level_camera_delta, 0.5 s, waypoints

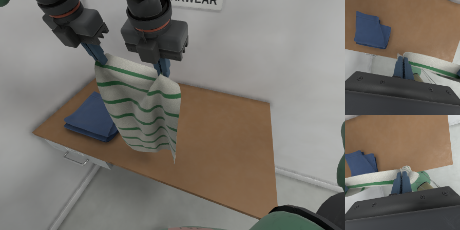R -20 212 325, 11 95 30, 94 0 -35, 3. L -190 212 387, 11 95 29, 94 0 -35, 2. Base. Head -10 48. Camera 1511, 0 75 66, 100 0 0

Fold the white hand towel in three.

R494526473500500500497 L492526473500500500499 B500500500
